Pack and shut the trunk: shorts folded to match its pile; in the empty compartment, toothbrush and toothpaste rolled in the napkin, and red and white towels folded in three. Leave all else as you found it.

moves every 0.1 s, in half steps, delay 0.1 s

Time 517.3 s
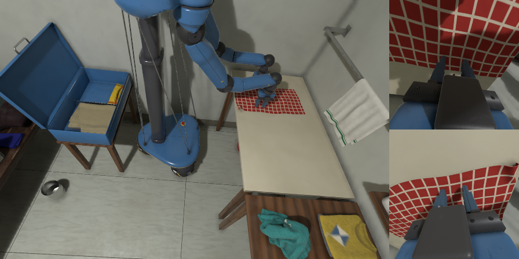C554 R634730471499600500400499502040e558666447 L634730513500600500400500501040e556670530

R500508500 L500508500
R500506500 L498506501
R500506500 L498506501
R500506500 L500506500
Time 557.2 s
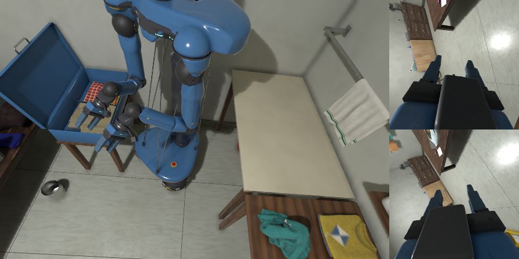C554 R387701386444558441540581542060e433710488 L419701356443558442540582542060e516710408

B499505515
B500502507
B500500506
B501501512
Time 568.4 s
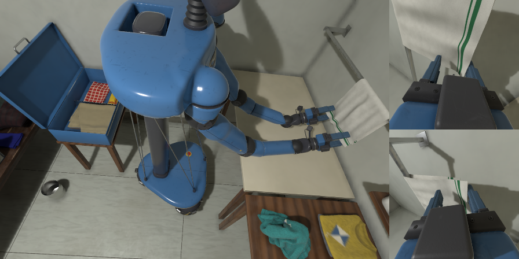C554 R706676378586450497550586498060e579687365 L708678422586450497550587498060e582688445

hold
hold
hold
hold
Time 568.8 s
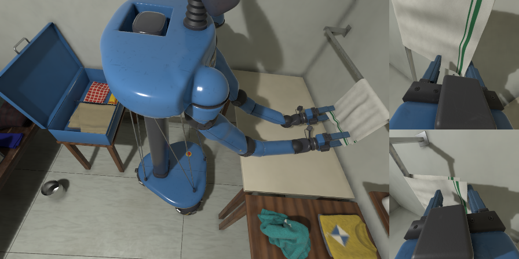C554 R706676379586450497550586498060e579687365 L708678422586450497550587498060e582688445

hold
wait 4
R500502500500500500460 L500502500500500500460
R502506499500500500460 L502506499500500500460
R502510499500500500460 L502510499500500500460
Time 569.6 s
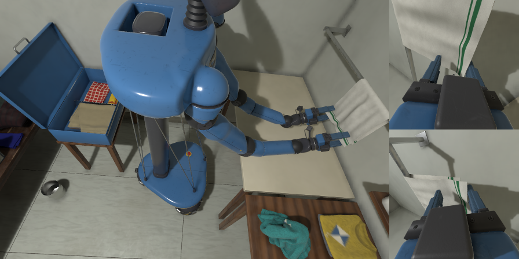C554 R706677379586450497550586498060e580686366 L708678422586450497550587498060e583688445

R500510500 L500510500
R500508500500500500460 L500510500500500500460
R500508500500500500462 L500508500500500500463
hold
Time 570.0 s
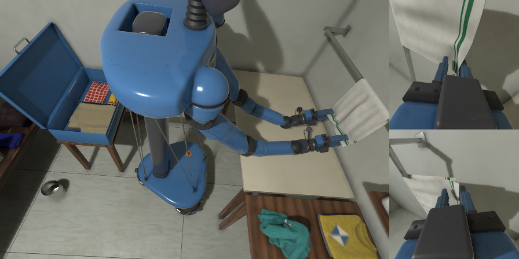C554 R707679378586450497550586498017e581685366 L708681422586450497550587498020e584687445

L498500501
hold
hold
hold
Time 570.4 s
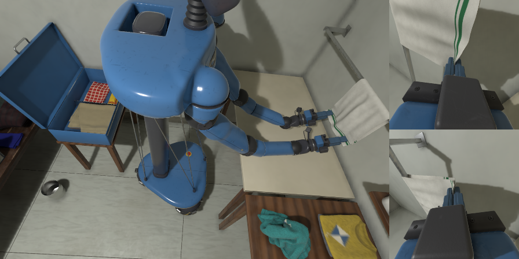C554 R707679378586450497550586498006e581685366 L708681422586450497550586498006e584687445

hold
hold
hold
hold
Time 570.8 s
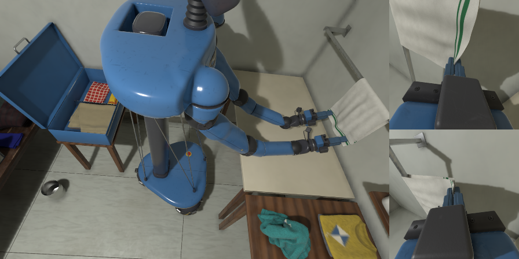C554 R707679378586450497550586498006e581685366 L708681422586450497550587498005e584687445

hold
hold
hold
hold
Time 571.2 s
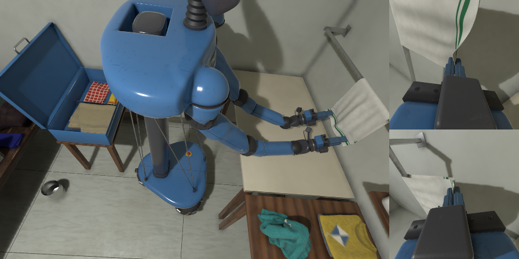C554 R707679378586450497550587498006e581685366 L708681422586450497550587498005e584687445

hold
hold
hold
hold
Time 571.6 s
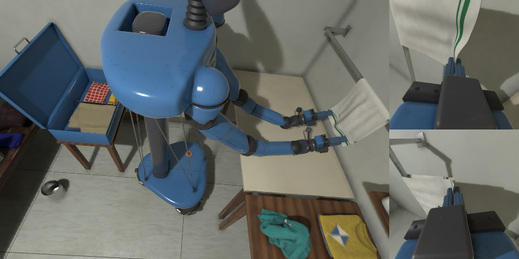C554 R707679378586450497550587498006e581685366 L708681422587450497550587498006e584687445

hold
hold
hold
hold
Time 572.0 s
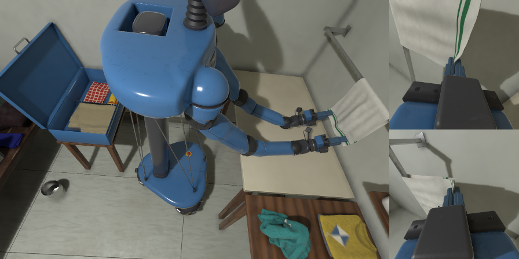C554 R707679378586450497550587498006e581685366 L708681422586450497550587498006e584687445

hold
hold
hold
hold
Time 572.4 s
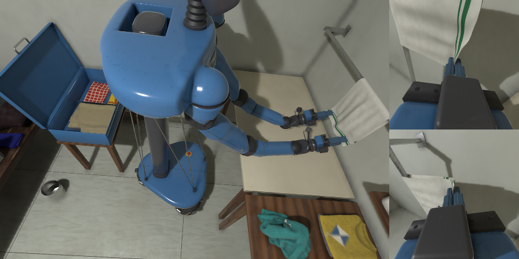C554 R707679378586450497550586498006e581685366 L708681422587450497550587498005e584687445

hold
hold
hold
hold
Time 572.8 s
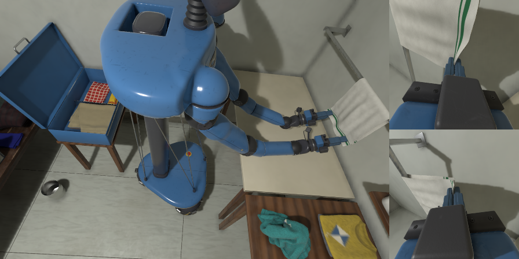C554 R707679378586450497550586498006e581685366 L708681422587450497550587498005e584687445

hold
hold
hold
hold
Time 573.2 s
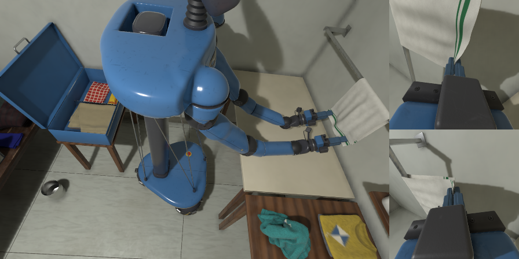C554 R707679378586450497550587498006e581685366 L708681422586450497550587498002e584687445

hold
hold
hold
hold
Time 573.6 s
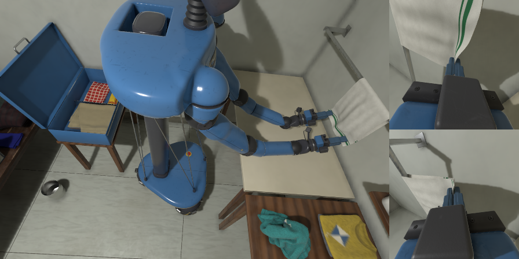C554 R707679378586450497550587498006e581685366 L708681422587450497550587498002e584687445

hold
hold
R483500502500490509500 L485500501502510508500
R467502501499482516500 L467500501501520515500
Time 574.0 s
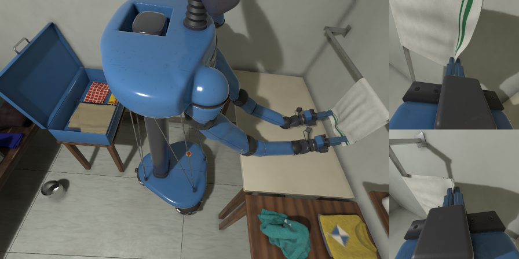C554 R706679379587451498549587499006e577689365 L708681421587451496549587498002e581690446

R455500500499478516500 L456498502502524517500
R454498498499478516500 L454498503502524517500
R457506499497488521500 L457506504504514521500
R457510499497496526500 L457510504505506524500
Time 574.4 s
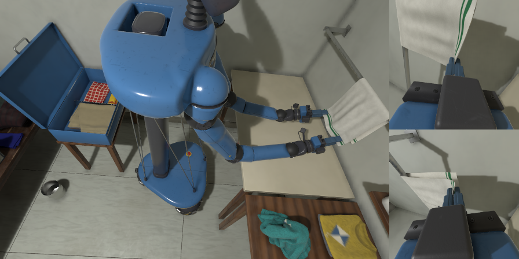C554 R697680378592464512536593505006e562699360 L699681422591464480535593492002e566700452

R453510501495498527500 L454510503506502526500
R452510502495498525500 L452510502506500526500
R452510502497498526500 L452510502506502526500
R452510502497498526500 L453510501506502526500
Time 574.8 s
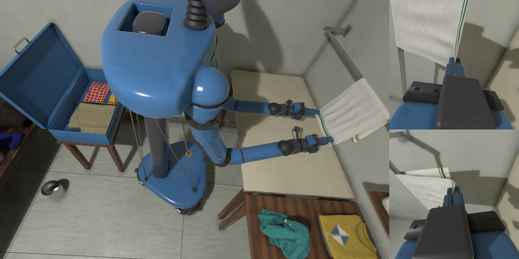C554 R688682379597481514519598502006e552704359 L690683423596481477518598495002e556704454

R454510503495500527500 L453512501506502526500
R454512503495500527500 L452514502506502526500
R449520501496498524500 L449518501507502523500
R445528503497496521500 L447524502506502521500
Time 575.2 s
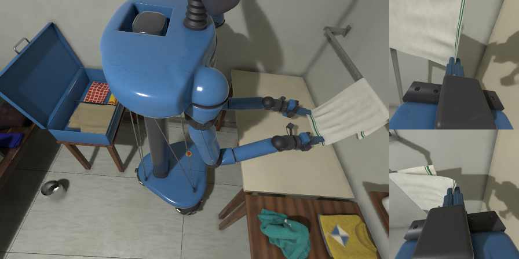C554 R676685379599504515496600499006e541707358 L677687423597504475496600501002e545708457

R445530503496498520500 L445526503505502520500
R445530503496498520500 L445528503505502520500
R445532501496498520500 L447528502505502520500
R445532501496498520500 L447528502505504520500
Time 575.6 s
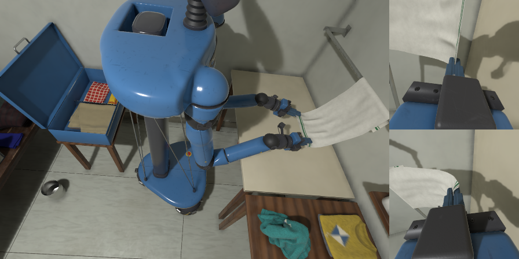C554 R663692380597520517480598497005e532709356 L665693424595520475481598505002e536709459

R445530503496496520500 L445528501505504520500
R445530503496496520500 L445528501505502520500
R447530502496500518500 L447530502506500517500
R449530501497502517500 L450530503505498515500
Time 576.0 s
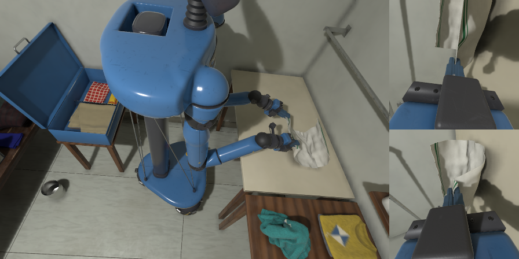C554 R651699380592535518466594494005e523710355 L652699424590535474466594510002e528710461

R449528501497502517500 L450530503504498516500
R448528504497502517500 L450528503504498518500
R447530502497502517500 L449528501504498518500
R449528501496502515500 L447528502505498515500
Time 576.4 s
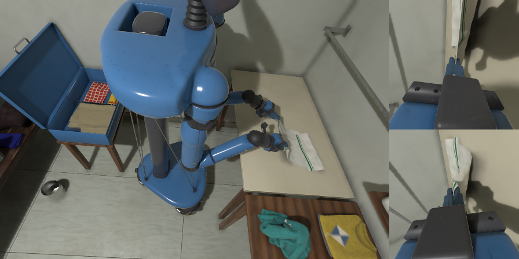C554 R639705381587547515454588493005e516710353 L641705425585547477455588512002e521710463

R450528503497502517500 L447528502505498515500
R447528502497502517500 L449528501504498516500
R449528501496504515500 L452530502504496516500
R452530502497504513500 L452530502503494514500
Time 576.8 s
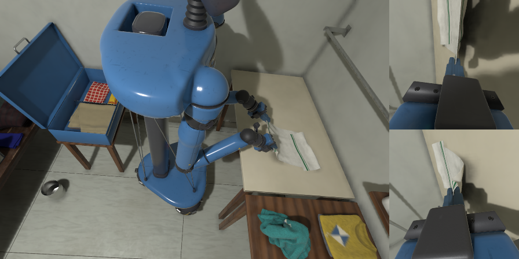C554 R629711381582556513444583492005e511710351 L630711425580556480446583514002e516709466

R453530504499504512500 L452530502502494513500
R452528502499506512500 L452528502504494512500
R452528502497506513500 L452528502504494512500
R452530502499504512500 L452530502502494513500
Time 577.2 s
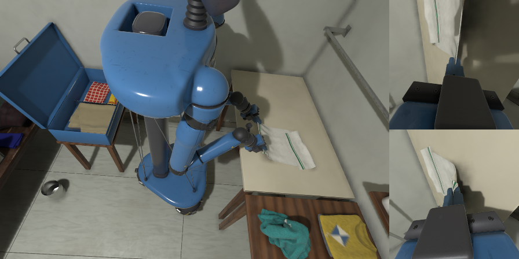C554 R618717381576564509437577493005e504709347 L619717425575564485437577513002e510708470

R452528502501504511500 L451528500501496511500
R452524502500504509500 L451524500502498508500
R450524503499502507500 L450524503501498506500
R454524503499502507500 L454524503501498506500
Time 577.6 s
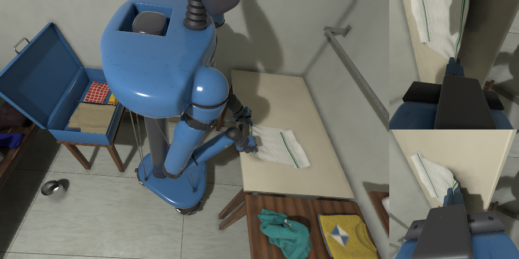C554 R605724382571570506430571495005e496706340 L607724426570570489431571512002e503706478

R471514501 L471514501
hold
hold
hold
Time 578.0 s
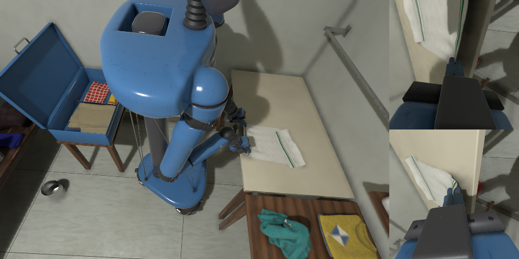C554 R600727382569572505428570495005e494705338 L602727426569572489429570511002e501705481

hold
hold
hold
hold
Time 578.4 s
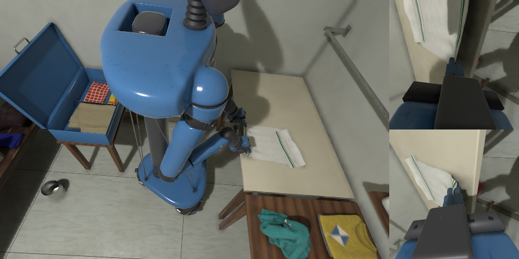C554 R600727382569572505428569495005e494705338 L602727426569572489429570511002e501705481

hold
R500500500500500500517 L500500500500500500520
hold
hold
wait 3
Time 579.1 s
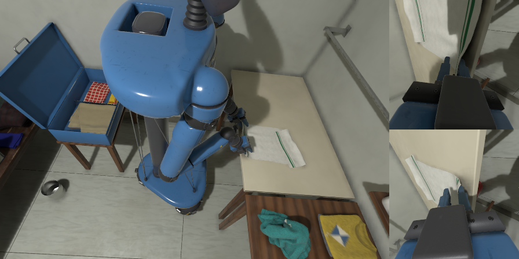C554 R600727382569572505428569495022e494705338 L602727426569572489429570511022e501705481

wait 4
R498498501 L499498498
R494496501 L493496499
R487494500 L485494501
R482494500499498503500 L483494502501500502500
R481496503 L482496500500500504500
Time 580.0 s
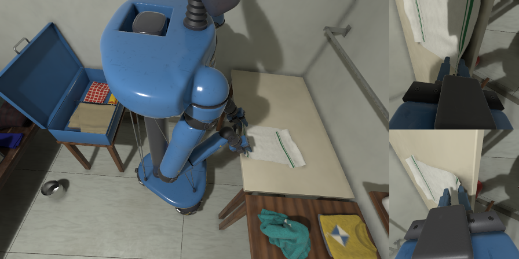C554 R598726382569572505428569495022e493704337 L600726426569572489429570511022e501704483

R483496502500500504500 L482496500501500506500
R482494500500500504500 L483496502501502506500
R485490501499500507500 L487492500501502506500
R489488501500500509500 L487486502502500508500
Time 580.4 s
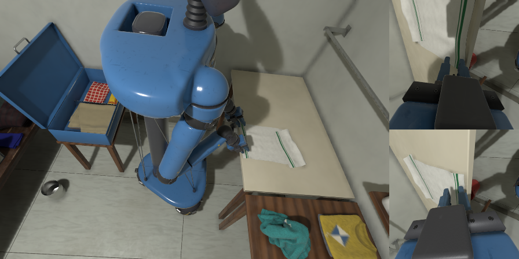C554 R594725382566575505426567494022e493704335 L596725426566575489426566512022e501704484

R492484502500500509500 L491484500502500508500
R491484500499498507500 L491486500502500508500
R496490500498498505500 L496490500501500506500
hold
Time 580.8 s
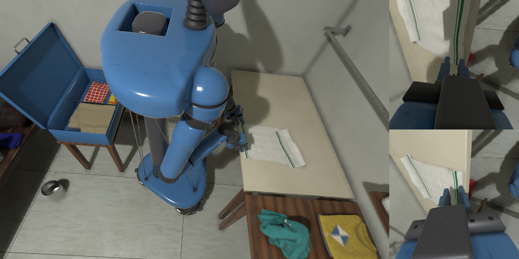C554 R592721382562578506422562493022e495705337 L594722426561578490423562513022e503705482

hold
hold
R500492500e500492500 L500492500e498492501
R500480500e500480500 L500480500e498480501
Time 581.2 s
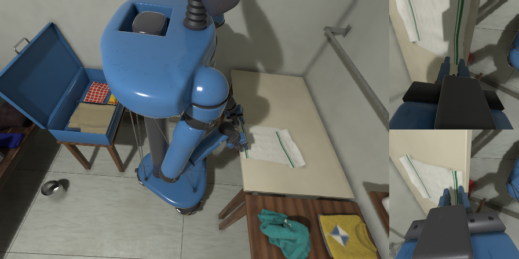C554 R592721382561579505421561493022e495705337 L594721426561579490422561513022e503704481

R500466500e500466500 L500466500e498466501
R500454500e503460501 L500454500e500460500
R500444500e505460502 L500446500e504460498
R500452500e503460501 L500452500e502460499
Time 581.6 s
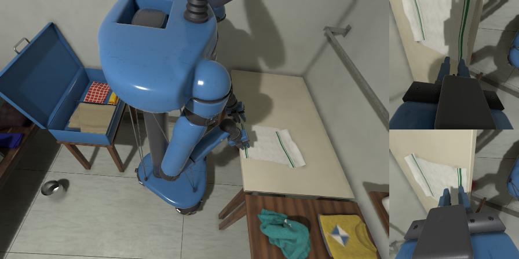C554 R592712382561579505422562493022e496696338 L594713426561579490422561513022e504696481

R500458500e500460500 L499456498e500460500
R500462500e499460498 L500460500e498460501
R500460500e500460500 L500460500e498460501
R498460501e500460500 L500460500e498460501
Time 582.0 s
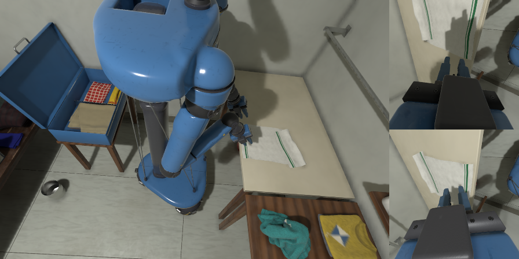C554 R592703382561579505421562493022e496687338 L594703426561579490422561513022e504687481

R500460500e500460500 L500460500e498460501
R500464500e497460499 L500464500e496458502
R500476500e494460496 L500476500e494458505
R500490500 L500490500
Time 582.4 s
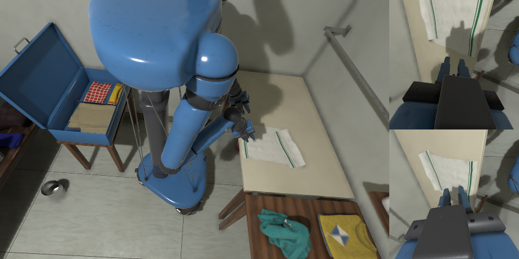C554 R592695382561579505421562493022e495678337 L594694426561579490422561513022e503678481

hold
hold
hold
hold
